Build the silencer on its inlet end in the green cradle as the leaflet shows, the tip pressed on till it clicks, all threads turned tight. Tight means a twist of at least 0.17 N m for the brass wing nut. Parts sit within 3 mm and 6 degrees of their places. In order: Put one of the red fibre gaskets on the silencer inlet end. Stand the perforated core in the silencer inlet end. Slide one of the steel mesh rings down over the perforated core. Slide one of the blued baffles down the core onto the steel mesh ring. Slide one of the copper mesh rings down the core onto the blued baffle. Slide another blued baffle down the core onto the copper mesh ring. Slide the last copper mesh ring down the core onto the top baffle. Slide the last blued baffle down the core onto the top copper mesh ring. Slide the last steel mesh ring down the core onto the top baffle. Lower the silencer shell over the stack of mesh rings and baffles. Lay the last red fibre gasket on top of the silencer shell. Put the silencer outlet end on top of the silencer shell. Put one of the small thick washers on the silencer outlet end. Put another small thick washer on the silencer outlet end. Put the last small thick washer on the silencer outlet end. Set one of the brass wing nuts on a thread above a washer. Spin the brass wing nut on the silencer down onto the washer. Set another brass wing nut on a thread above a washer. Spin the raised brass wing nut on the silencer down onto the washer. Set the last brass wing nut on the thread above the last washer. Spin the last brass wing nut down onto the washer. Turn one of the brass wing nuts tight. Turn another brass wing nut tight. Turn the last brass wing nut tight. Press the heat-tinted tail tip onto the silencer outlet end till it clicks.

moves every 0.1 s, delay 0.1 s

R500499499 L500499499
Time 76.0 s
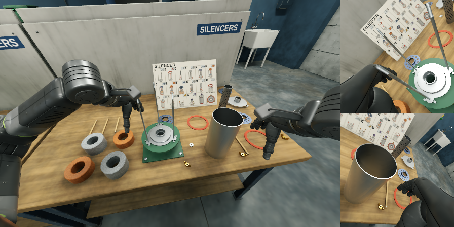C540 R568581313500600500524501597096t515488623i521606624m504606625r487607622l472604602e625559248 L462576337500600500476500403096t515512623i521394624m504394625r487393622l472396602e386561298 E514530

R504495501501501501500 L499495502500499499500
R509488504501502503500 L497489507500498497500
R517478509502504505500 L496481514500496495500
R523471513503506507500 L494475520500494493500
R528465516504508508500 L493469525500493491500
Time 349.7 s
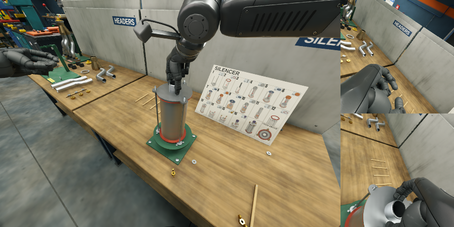C541 R504550345501600501478499598048t515515624i524578625m507579626r490540566l478539559e580499284 L411536352585534539541500409007t518469607i518437608m507456574r490460566l478461559e377582262 E495531

R501476498
R502474498
R501476499e495493495
R501481499
R501489499
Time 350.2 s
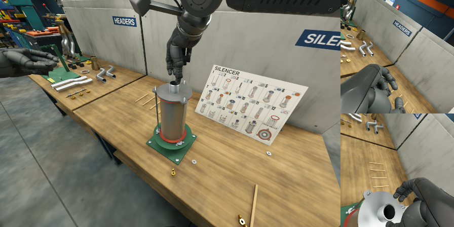C541 R504539345501600502478499598048t515515624i524578625m507579626r490540566l478539559e578496281 L411536352585534539541500409007t518469607i518437608m507456574r490460566l478461559e377582262 E495531

hold
hold
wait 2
Ri500502501m500499499
Rt500494502i498508502m499489495
Rt500484501i495518501m498474480
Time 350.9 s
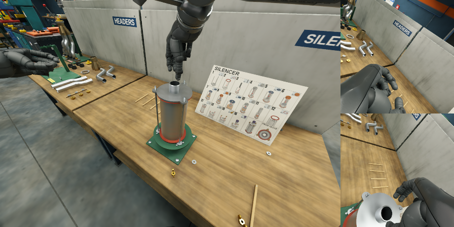C541 R504538345501600501478499598049t515515624i524580626m507577625r490540566l478539559e578496281 L411536352585534539541500409007t518469607i518437608m507456574r490460566l478461559e378582262 E495531

Rt500478499i494522498m499469462
Rt501480497i494517496m501479458
hold
hold
Rm500500496
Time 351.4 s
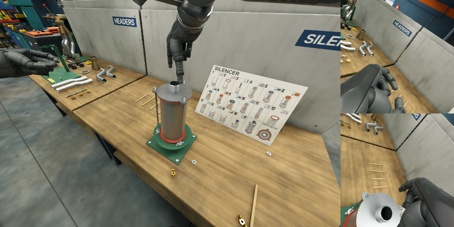C541 R504538345501600501478499598070t515489623i516605623m506544577r490540566l478539559e578496281 L411536352585534539541500409007t518469607i518437608m507456574r490460566l478461559e378582262 E495531

Rm500500498
hold
hold
R510499496500501500500t500509502i500491502
R521499494500502500500t499514502i499484501
R535498490500502500500t500515499i500482494
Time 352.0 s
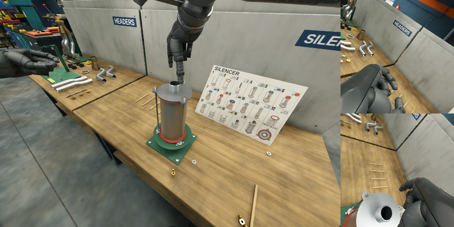C541 R506538344502600501479499598064t515492624i516600624m506544574r490540566l478539559e582497280 L411536352585534539541500409007t518469607i518437608m507456574r490460566l478461559e378582262 E495531

R544498488500503500500t500512494i500486488e538512490
R551499486500504500500t500511487i501488484e543518489
R555500485500504500500t501511485i501490490e545524489
R556499485500504500500t501510488i501490495e544526486
R555499485499504500500t501512494e541529486
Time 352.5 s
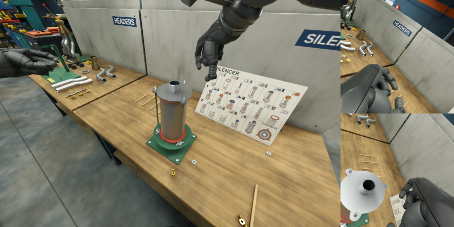C541 R527537339501600502484498599032t516513612i516576609m506544574r490540566l478539559e599504275 L411536352585534539541500409007t518469607i518437608m507456574r490460566l478461559e377582262 E495531

R556499485499505500500t500506499i500499500e539530483
R557499486499505500500t500504499i501493498m500500499r500500499l501500499e535531483
R557498489500504500500t500498500i500498500m500499500r500500501l501500500e531530481
R558499491500504500500t500501499m500499500
R557499493500504499500i500499500m500500501r500500501
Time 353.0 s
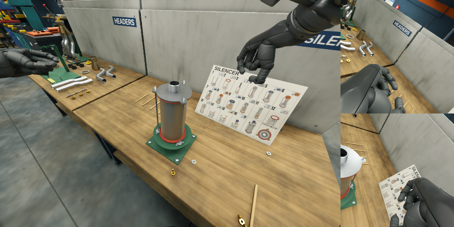C541 R559537331500600502493498600019t516522607i517568607m506543574r490540566l479539559e622523263 L411536352585534539541500409007t518469607i518437608m507456574r490460566l478461559e377582262 E495531

R557499496499504499500t501509498i502492497m500501498r500500498l500500499
R556498499499504500500t501501500i500501500m500501500r500500499l500500501
R557498502500504500500t500500501
R557499503500504499500m500500501r500500501l500500501
R557499505500504499500
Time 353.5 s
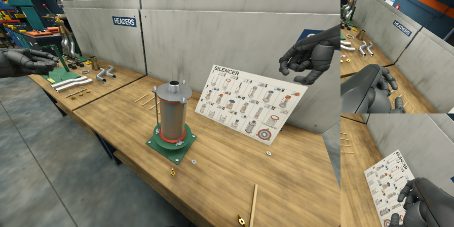C541 R586537330500600501499499600015t517526606i518567607m506544574r490540565l479539560e629532256 L411536352585534539541500409007t518469607i518437608m507456574r490460566l478461559e377582262 E495531

R556499506500504500500
R557499507500504500500
R556499506500503499500
R556499506500503499500
R556498506500504500500
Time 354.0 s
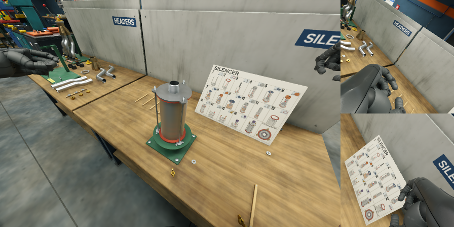C541 R616537334500600500506500600016t517525607i517569607m506544574r490540566l479539560e632539252 L411536352585534539541500409007t518469607i518437608m507456574r490460566l478461559e377582262 E495531

R556499507500504500500e498496501
R555504509500504499500e498495503
R553510510501504499500e498497505
R546521513501504499500e498501504
R539533515500503499500
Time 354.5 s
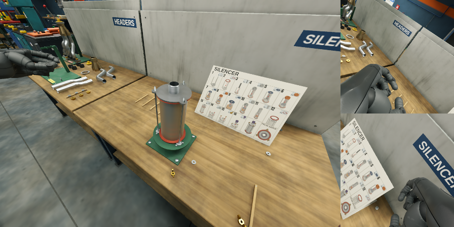C541 R645540338500600500512500599016t517525607i517569607m506544574r490540566l479539560e631538254 L411536352585534539541500409007t518469607i518437608m507456574r490460566l478461559e377582262 E495531

R527541517500503499500
R516547517
R507552517501502500500
R502552517
R499554517501502500500
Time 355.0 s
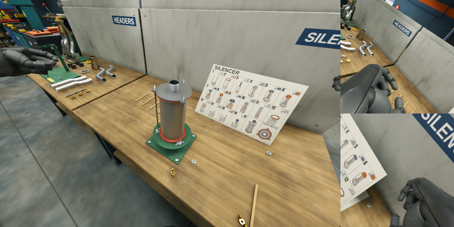C542 R658562346500600499517501599016t517525607i517569607m506544574r490540566l479539560e631542255 L411535352585535539541500409007t518469607i518437608m507456574r490460566l478461559e377582262 E495531

R499553517
R499554516e499509506
R499553516501501500500e498506510
R498553517
R499552517501502500500
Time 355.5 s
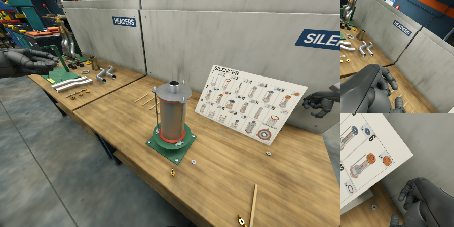C541 R659591355500600500519500598016t517525607i517569607m506544574r490540566l479539560e631549258 L411536352585535539541500409007t518469607i518437608m507456574r490460566l478461559e377582262 E495531

R499548515
R499543513500501500500
R499532510
R499522507
R499510503
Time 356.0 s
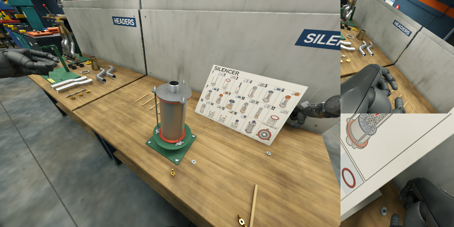C541 R659616363500600499521501598016t517525607i517569607m506544574r490540566l479539560e626556269 L411536352585535539541500409007t518469607i518437608m507456574r490460566l478461559e377582262 E495531

hold
R499498499
hold
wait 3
R498498500
hold
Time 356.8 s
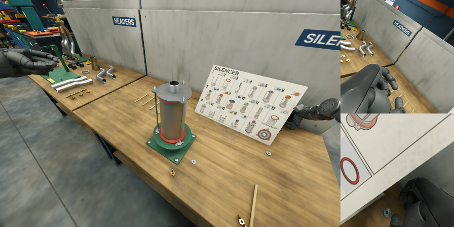C541 R659618364500600500521500598016t517525607i517569607m506544574r490540566l479539560e626556269 L411536352585535539541500409007t518469607i518437608m507456574r490460566l478461559e377582262 E495531

R498498500
hold
hold
hold
R499505498501501500500
R498512497
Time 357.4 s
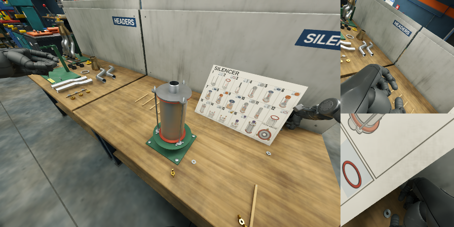C541 R658619364500600500521500598016t517525607i517569607m506544574r490540566l479539560e626556269 L411536352585535539541500409007t518469607i518437608m507456574r490460566l478461559e377582262 E495531

R499516497
R499516498
R499514499
R500510499
R500507499e497499504
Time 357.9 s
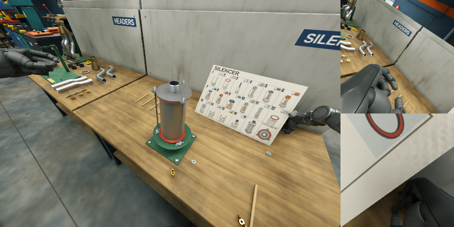C541 R658627364500600500522500598016t517525607i517569607m506544574r490540566l479539560e626559270 L411536352585535539541500409007t518469607i518437608m507456574r490460566l478461559e377582262 E495531

R499504500e497498504
R499501500e498500503
Re499502501
hold
hold
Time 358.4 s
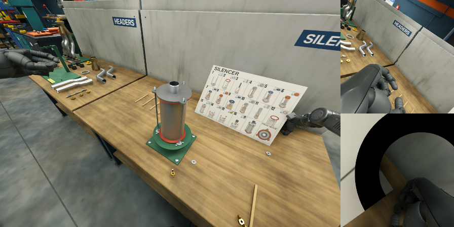C541 R658629364500600500522500598016t517525607i517569607m506544574r490540566l479539560e625560271 L411536352585535539541500409007t518469607i518437608m507456574r490460566l478461559e377582262 E495531

hold
Rt501500499
Rt501503499i500498500
Rt501505500i500495500
hold
R499499499i501496500
Ri501496500
Rt500501500i501496500
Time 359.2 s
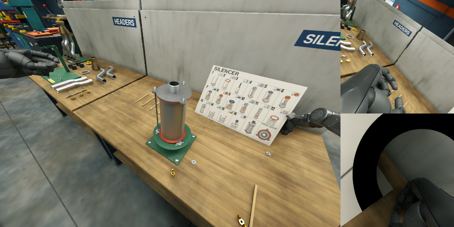C541 R658629364500600501522499598009t518530606i518565607m506544574r490540566l479539560e625560271 L411536352585535539541500409007t518469607i518437608m507456574r490460566l478461559e377582262 E495531

Rt500502500i500496500
R500500499t500503500i500496500
Rt500504500i500496500
Rt500500499i500499499l500500499
Rt500503498i500497498m500500497r500500497l500500497
R500500499l501500497
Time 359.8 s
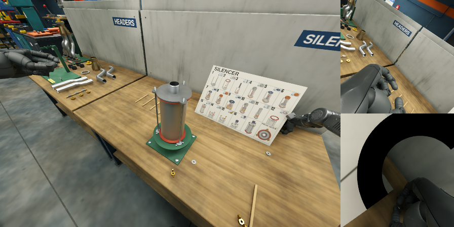C541 R658629364500600501522499598005t517531607i518560608m506544574r490540566l479539560e625560271 L411536352585534539541500409007t518469607i518437608m507456574r490460566l478461559e377582262 E495531

Rm500500497r500500497
Rm500500497r500500497l501501497
Ri501496499m500500497r500500497
Rm500500497r500500497l500500498
Rm500500497r500500497l500500498
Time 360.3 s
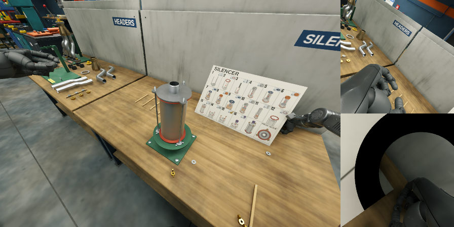C541 R658629364500600501522499598005t518532606i518561607m506544568r490540561l479540555e625560271 L411536352585534539541500409007t518469607i518437608m507456574r490460566l478461559e377582262 E495531

hold
R499497499m500501497r500501498l500501499
R499491499
R500486499
R500482499r499502499l500501499
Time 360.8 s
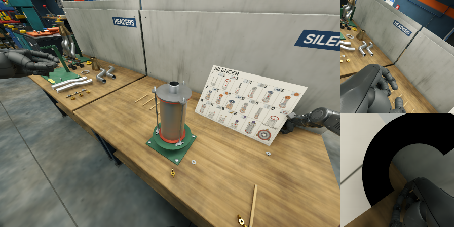C541 R658628364500600500522500598005t518532606i518561608m506545565r491541558l479540553e625559271 L411536352585535539541500409007t518469607i518437608m507456574r490460566l478461559e377582262 E495531

R499477497
R498470494500499500500
R499461490500498500500
R498453487500497500500
R498447485500496500500
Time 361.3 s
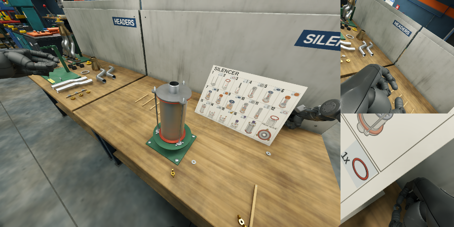C541 R658615362500600501520499598005t518532606i518561608m506545564r490543557l478541552e628555266 L411536352585535539541500409007t518469607i518437608m507456574r490460566l478461559e377582262 E495531

R498445484499496500500
R498444484499496500500
R498444484500496500500
R498444484500496500500e501487493 Le500500501
R498444484500496500500
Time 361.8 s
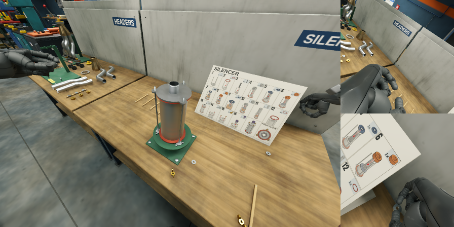C541 R657585354500600501513499599005t518532606i518561608m506545564r490543557l478541552e632548256 L411536352585535539541500409007t518469607i518437608m507456574r490460566l478461559e377582262 E495531

R498443484499496500500
R498444484499496500500
R496444484499496500500
R494444484500496500500
R488447484500494500500e494478506
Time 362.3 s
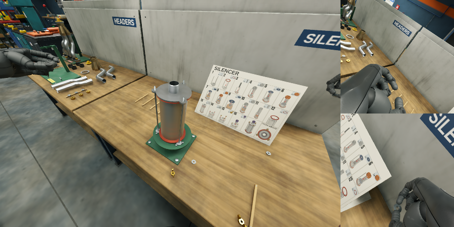C541 R656556346500600500506500600005t518532606i518561608m506545564r490543557l478541552e630540257 L411536352585535539541500409007t518469607i518437608m507456574r490460566l478461559e377582262 E495531

R478451485499492500500e493478503
R467457487499490500500
R457468489500489500500
R450479492500488500500
R446489494500488500500t500502499i501495497
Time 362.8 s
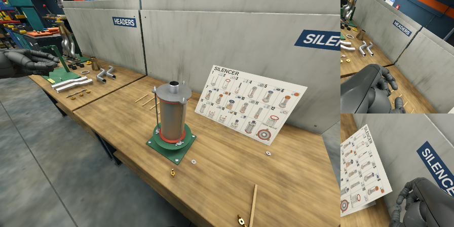C541 R641535340500600501490499599005t518532606i518561608m506545564r490543557l478541552e629534257 L411536352585535539541500409007t518469607i518437608m507456574r490460566l478461559e377582262 E495531

R444495496499487501500
R442498496499487501500e500499499
R442499497500487501500
R442499497500488501500
R442500498500488501500
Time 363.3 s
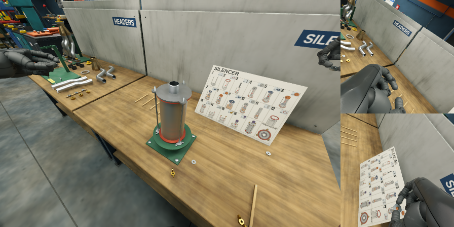C541 R612533338500600500467500595005t518532607i519560607m506545564r490543557l478541552e628534258 L411536352585535539541500409007t518469607i518437608m507456574r490460566l478461559e377582262 E495531

R442500498500487501500
R443500499500487501500e493491510
R443501500500487500500
R444503502500487500500
R444505505500486501500
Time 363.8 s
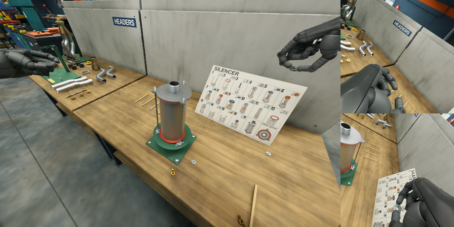C541 R585534338501600500449500586005t518532607i519560607m506545564r490543557l478541552e626531262 L411536352585535539541500409007t518469607i518437608m507456574r490460566l478461559e377582262 E495531

R445507508500486501500e484490521
R446509511500486501500e481488523
R447510513500486501500
R448511515500486501500
R449514517500486500500
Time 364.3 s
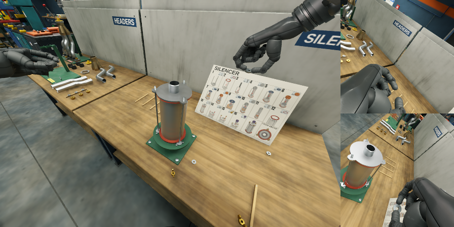C541 R554538344500600499427501568005t518532607i519560607m506545564r490543557l478541552e614525277 L411536352585534539541500409007t518469607i518437608m507456574r490460566l478461559e377582262 E495531

R450515518500486500500
R450514518500486501500e467497530
R450514518501486501500
R453513517501487501500
R458512515500488501500
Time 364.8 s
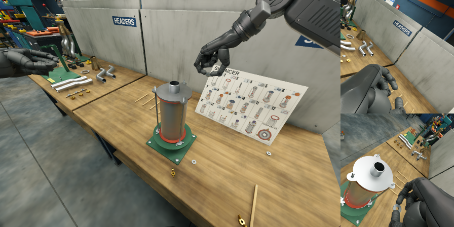C541 R530546353500600499413501550005t518532607i519560607m506545564r490543557l478541552e601524290 L411536352585534539541500409007t518469607i518437608m507456574r490460566l478461559e377582262 E495531

R465510513500490500500
R474507510501493500500
R485503505501496500500i500496498
R495501501
hold
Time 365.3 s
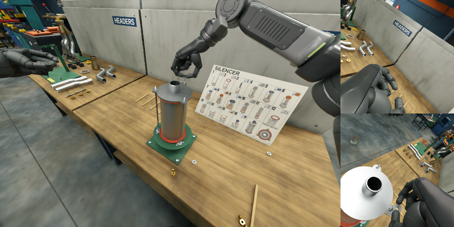C541 R513551360501600499406501535005t518532607i518560607m506545564r490543557l478541552e586526300 L411536352585534539541500409007t518469607i518437608m507456574r490460566l478461559e377582262 E495531

R502499499501500501500
hold
hold
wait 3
R502499498
hold
